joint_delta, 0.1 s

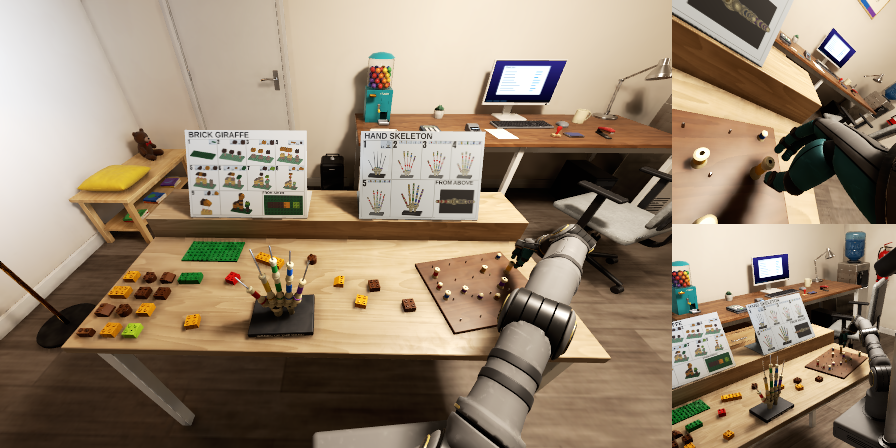R joints 45 64 -11 36 34 49 -28, 541 -444 830, 8 12 -99, 85 -53 0, 25, tips 13 21 104, 20 58 106, 5 58 105. Torso joints 431. Base. Camera 26 151 1415, 78 -6 -62, -7 -100 0

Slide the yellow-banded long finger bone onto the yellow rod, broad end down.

R491493509548505460483501t499499500i500500500m500500500 B500500500
